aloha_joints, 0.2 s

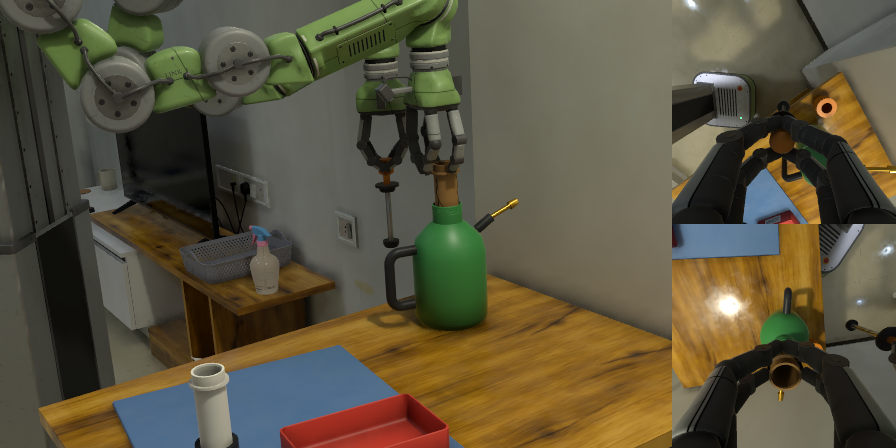R joints -26 28 59 21 128 138 30, 580 42 270, 0 0 -100, -55 84 0, 0, tips 18 -7 146, 18 5 146, -18 26 146, -18 -24 146. L joints -1 -20 87 49 68 -157 -108, 485 192 241, 0 0 -100, 100 7 0, 0, tips 19 2 146, 18 -7 146, -18 -7 144, -18 3 144. Torso joints 795. Base. Camera 692 -1362 580, -19 94 -27, 98 17 -8
[-0.016, -0.350, 1.517, 0.863, 1.180, -2.733, -1.880, 0.00, 0.019, 0.002, 0.146, 0.018, -0.007, 0.146, -0.018, -0.007, 0.144, -0.018, 0.003, 0.144, -0.446, 0.494, 1.032, 0.361, 2.230, 2.407, 0.522, 0.00, 0.018, -0.007, 0.146, 0.018, 0.005, 0.146, -0.018, 0.026, 0.146, -0.018, -0.024, 0.146, 0.795, 0.000, 0.000, 0.000]

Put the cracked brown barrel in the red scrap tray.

[-0.016, -0.350, 1.518, 0.863, 1.180, -2.733, -1.879, 0.00, 0.018, -0.020, 0.131, 0.018, 0.027, 0.123, -0.018, 0.022, 0.125, -0.018, -0.026, 0.124, -0.447, 0.565, 1.114, 0.262, 2.146, 2.519, 0.440, 0.00, 0.018, -0.004, 0.145, 0.018, 0.002, 0.144, -0.018, 0.021, 0.145, -0.018, -0.019, 0.145, 0.795, 0.000, 0.000, 0.000]
